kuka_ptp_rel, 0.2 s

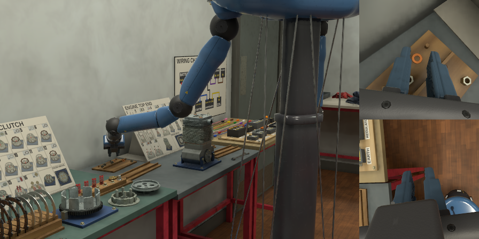R joints 32 -14 143 0 -98 20, 364 -390 1029, 44 -26 -86, -74 -65 -18, 17. L joints 49 23 55 45 -62 102, 551 542 834, 69 -16 -70, -22 -97 0, 25. Torso joints 747. Base. Camera -1507 1096 1349, 90 -39 -17, -40 -92 0

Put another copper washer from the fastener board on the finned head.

L: PTP_REL {A1 -0.92, A2 2.18, A3 -5.59, A4 1.32, A5 3.00, A6 -2.14}
